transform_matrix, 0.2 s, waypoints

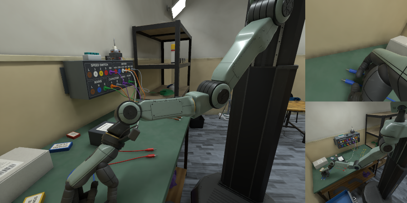R 804 -172 828, 18 40 -90, 92 -39 0, 8, tips 22 37 128, 23 76 131, 8 52 89, -13 48 80. Base. Camera 868 90 1173, -69 -67 -28, -69 73 -3
matrix: 0.353 0.919 0.177 0.804 0.825 -0.395 0.404 -0.172 0.441 0.003 -0.898 0.828; gripper: 0.008; thumb: 0.022 0.037 0.128; index: 0.023 0.076 0.131; middle: 0.008 0.052 0.089; ring: -0.013 0.048 0.080
base: 0.000 0.000 0.000

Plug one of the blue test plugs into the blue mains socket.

matrix: 0.295 0.944 0.148 0.814 0.848 -0.330 0.415 -0.165 0.441 0.003 -0.898 0.815; thumb: 0.022 0.037 0.129; index: 0.023 0.075 0.131; middle: 0.008 0.053 0.089
